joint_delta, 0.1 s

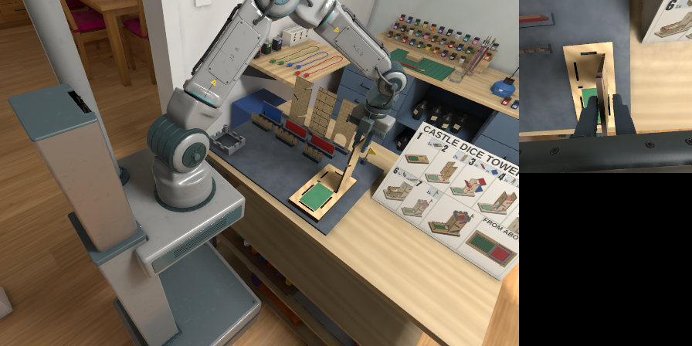R joints -4 37 -42 96 28 58 -53, 539 -228 214, 0 0 -100, 9 -100 0, 18. Torso joints 560. Base. Camera -187 -489 754, 52 48 -71, 73 -67 9

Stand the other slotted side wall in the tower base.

R496490495493491515507500 B500500500
